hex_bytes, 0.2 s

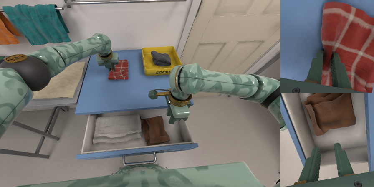R 127 423 174, 1 99 -12, -9 12 99, 26. L -178 464 513, -2 96 27, 100 -1 9, 15. Base. Head -5 55. Camera 1281, 0 82 57, 100 0 0

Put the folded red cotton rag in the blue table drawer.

800800800800800800C44801820801800800800EEF800800800800800
